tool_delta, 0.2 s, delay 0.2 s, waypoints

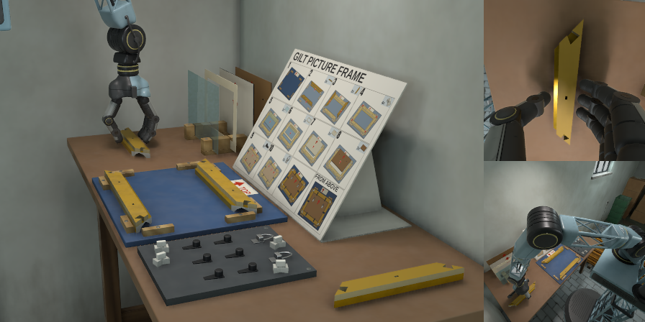R -319 512 1804, 0 100 0, 92 0 39, 50, tips 0 -38 176, 30 36 179, 0 35 178, -30 35 178. Base. Camera 538, 0 31 95, 100 0 0

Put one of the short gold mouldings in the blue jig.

R499500515499501500501t500499499i500501500m500500500 B501500500
